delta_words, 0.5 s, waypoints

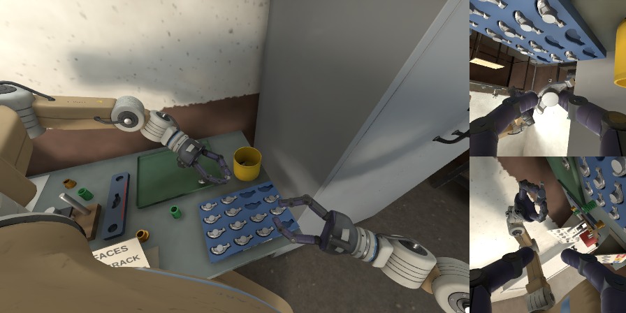R 109 380 173, -91 4 42, -24 77 -59, 27, tips 0 -22 146, 0 22 146. L -29 401 293, 79 49 -37, 32 18 93, 18, tips 0 17 146, 0 -17 146. Base. Head 25 47. Camera 1347, 0 73 68, 100 0 0

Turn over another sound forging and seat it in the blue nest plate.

R left 20 up 2 away 3 tipaway 6 ccw 1 tipright 2 open 1t500500500i500500500 L right 56 up 25 near 88 tipnear 8 cw 1 tipright 27 close 15t500490496i500515495 B500500500 E499500
